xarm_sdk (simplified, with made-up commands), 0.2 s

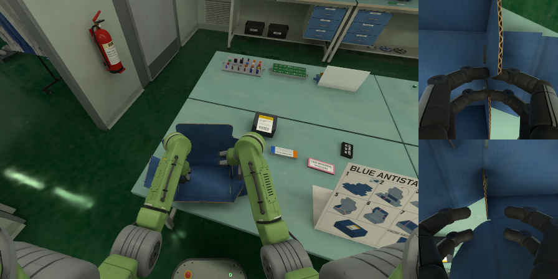R 523 -101 931, 37 9 -93, -3 100 8, 44, tips 19 -30 131, 18 30 131, -18 30 131, -18 -30 130. L 470 141 869, 0 13 -99, 1 99 13, 0, tips 18 9 130, 18 -6 130, -18 -7 130, -18 7 130. Base. Head 0 52. Camera 108 0 1610, 62 0 -79, 0 -100 0
right.set_servo_cartesian([523.4, -101.1, 930.6, 174.8, 21.7, 179.6])
right.set_gripper_position(296)
right.move_thumb(18.7, -30.3, 130.5)
right.move_index(18.4, 29.5, 130.7)
right.move_middle(-18.4, 30.1, 130.6)
right.move_ring(-18.4, -30.1, 130.5)
left.set_servo_cartesian([470.2, 141.1, 869.2, 172.4, -0.1, 179.3])
left.set_gripper_position(0)
left.move_thumb(18.3, 8.8, 129.6)
left.move_index(18.4, -5.6, 129.8)
left.move_middle(-18.4, -7.1, 130.1)
left.move_ring(-18.4, 7.4, 130.2)
base.move(0.0, 0.0, 0.0)
head.move(0.1, 51.7)

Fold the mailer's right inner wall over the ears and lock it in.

right.set_servo_cartesian([514.3, -123.7, 967.5, 173.3, 16.2, 179.1])
right.set_gripper_position(320)
right.move_thumb(18.7, -32.3, 131.5)
right.move_index(18.4, 31.8, 130.6)
right.move_middle(-18.4, 32.4, 130.5)
right.move_ring(-18.4, -32.3, 130.4)
left.set_servo_cartesian([470.0, 141.4, 869.0, 171.9, -0.1, 179.3])
left.move_thumb(18.4, -9.1, 115.4)
left.move_index(18.4, 22.3, 103.5)
left.move_middle(-18.4, 22.5, 103.6)
left.move_ring(-18.4, -22.1, 103.8)
base.move(0.2, 0.0, 0.0)
head.move(0.2, 51.7)
